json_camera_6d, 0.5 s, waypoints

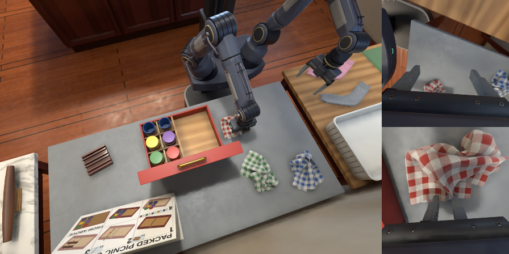R 239 17 955, 7 36 93, 95 -31 4, 24. L 529 -199 871, -18 43 88, 53 80 -28, 100. Base. Camera 1730, -2 -38 -93
{"right": {"position": [0.239, 0.017, 0.955], "rotation": [-0.301, -0.883, 0.360, 0.951, -0.306, 0.045], "gripper": 0.024}, "left": {"position": [0.529, -0.199, 0.871], "rotation": [0.825, -0.420, 0.377, 0.534, 0.799, -0.278], "gripper": 0.100}, "base": [0.000, 0.000, 0.000]}

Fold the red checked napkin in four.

{"right": {"position": [0.237, -0.010, 0.909], "rotation": [-0.344, -0.868, 0.358, 0.937, -0.341, 0.072], "gripper": 0.064}, "left": {"position": [0.529, -0.199, 0.871], "rotation": [0.825, -0.420, 0.378, 0.534, 0.799, -0.278], "gripper": 0.100}, "base": [0.000, 0.000, 0.000]}
